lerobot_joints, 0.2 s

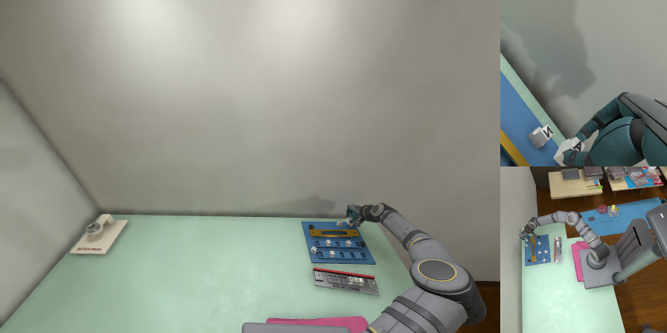R joints 66 72 53 68 -34 27 -37, 585 -292 882, 8 -5 -100, 99 13 7, 4, tips 13 27 104, 13 50 105, 6 37 57. Torso joints 588. Base. Camera 28 160 1576, 81 3 -58, 3 -100 0
{"j1.pos": 66.2, "j2.pos": 71.6, "j3.pos": 53.0, "j4.pos": 67.9, "j5.pos": -33.9, "j6.pos": 27.3, "j7.pos": -36.6, "grip.pos": 4, "thumb_x.pos": 12.8, "thumb_y.pos": 27.1, "thumb_z.pos": 104.1, "index_x.pos": 13.5, "index_y.pos": 49.7, "index_z.pos": 105.4, "middle_x.pos": 5.6, "middle_y.pos": 36.8, "middle_z.pos": 57.4, "t1.pos": 587.6, "forward.pos": 0.0, "left.pos": 0.0, "turn_left.pos": 0.0}

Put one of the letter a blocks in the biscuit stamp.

{"j1.pos": 78.0, "j2.pos": 57.7, "j3.pos": 50.9, "j4.pos": 96.7, "j5.pos": -35.1, "j6.pos": 4.1, "j7.pos": -31.3, "grip.pos": 0, "thumb_x.pos": 13.7, "thumb_y.pos": 38.1, "thumb_z.pos": 100.7, "index_x.pos": 15.0, "index_y.pos": 39.3, "index_z.pos": 101.7, "middle_x.pos": 5.5, "middle_y.pos": 36.8, "middle_z.pos": 55.3, "t1.pos": 587.6, "forward.pos": 0.2, "left.pos": -0.1, "turn_left.pos": 0.0}
